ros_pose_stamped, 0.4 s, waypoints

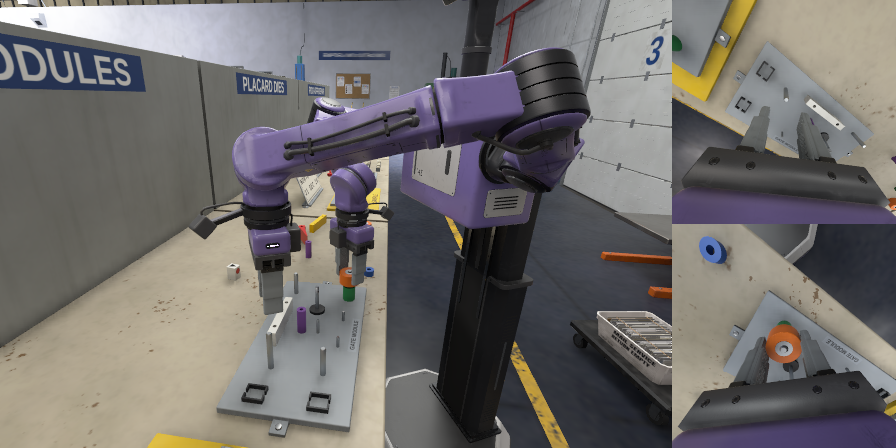R 386 112 936, 0 -1 -100, -33 95 0, 44. L 580 279 1013, 1 0 -100, 2 -100 0, 40. Base. Camera 625 744 1307, -29 -89 -35, -95 30 2
right_pose: {position: {x: 0.3862, y: 0.1117, z: 0.9362}, orientation: {x: 0.165, y: -0.986, z: 0.002, w: 0.002}}
right_gripper: {position: 0.0444}
left_pose: {position: {x: 0.5796, y: 0.2793, z: 1.0135}, orientation: {x: 1.000, y: 0.011, z: 0.003, w: 0.002}}
left_gripper: {position: 0.0399}
base: {forward: 0.0000, left: 0.0000, turn_left: 0.000}

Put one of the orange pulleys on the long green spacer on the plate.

right_pose: {position: {x: 0.3873, y: 0.1115, z: 0.9261}, orientation: {x: 0.165, y: -0.986, z: 0.002, w: 0.001}}
right_gripper: {position: 0.0345}
left_pose: {position: {x: 0.5799, y: 0.2793, z: 1.0133}, orientation: {x: 1.000, y: 0.011, z: 0.003, w: 0.002}}
